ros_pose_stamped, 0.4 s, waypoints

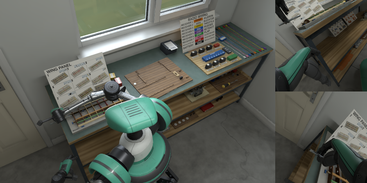R 594 72 945, 6 -1 -100, 90 -44 6, 5, tips 15 37 125, 23 57 126, 6 58 125, -10 43 56, -22 42 51. L 380 186 739, -4 -35 -94, -62 74 -26, 96, tips 15 12 123, 21 -106 124, 4 -106 125, -13 -107 122, -28 -104 102. Base. Camera -219 445 2106, 34 -57 -75, -83 -55 4
right_pose: {position: {x: 0.5939, y: 0.0718, z: 0.9451}, orientation: {x: 0.848, y: 0.529, z: 0.021, w: 0.022}}
right_gripper: {position: 0.0049}
right_thumb: {thumb_x: 0.0154, thumb_y: 0.0374, thumb_z: 0.1246}
right_index: {index_x: 0.0233, index_y: 0.0572, index_z: 0.1257}
right_middle: {middle_x: 0.0058, middle_y: 0.0575, middle_z: 0.1250}
right_ring: {ring_x: -0.0102, ring_y: 0.0428, ring_z: 0.0560}
right_little: {little_x: -0.0219, little_y: 0.0417, little_z: 0.0506}
left_pose: {position: {x: 0.3798, y: 0.1865, z: 0.7386}, orientation: {x: 0.318, y: -0.931, z: 0.163, w: 0.076}}
left_gripper: {position: 0.0960}
left_thumb: {thumb_x: 0.0150, thumb_y: 0.0120, thumb_z: 0.1231}
left_index: {index_x: 0.0211, index_y: -0.1057, index_z: 0.1242}
left_middle: {middle_x: 0.0040, middle_y: -0.1062, middle_z: 0.1253}
left_ring: {ring_x: -0.0125, ring_y: -0.1069, ring_z: 0.1215}
left_little: {little_x: -0.0281, little_y: -0.1044, little_z: 0.1022}
base: {forward: 0.0000, left: 0.0000, turn_left: 0.000}

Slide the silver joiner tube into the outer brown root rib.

right_pose: {position: {x: 0.5960, y: 0.0712, z: 0.9254}, orientation: {x: 0.848, y: 0.530, z: 0.016, w: 0.024}}
right_gripper: {position: 0.0000}
right_thumb: {thumb_x: 0.0180, thumb_y: 0.0526, thumb_z: 0.1195}
right_index: {index_x: 0.0217, index_y: 0.0482, index_z: 0.1225}
right_middle: {middle_x: 0.0055, middle_y: 0.0511, middle_z: 0.1222}
right_ring: {ring_x: -0.0106, ring_y: 0.0423, ring_z: 0.0558}
right_little: {little_x: -0.0212, little_y: 0.0409, little_z: 0.0512}
left_pose: {position: {x: 0.3799, y: 0.1869, z: 0.7383}, orientation: {x: 0.318, y: -0.931, z: 0.163, w: 0.076}}
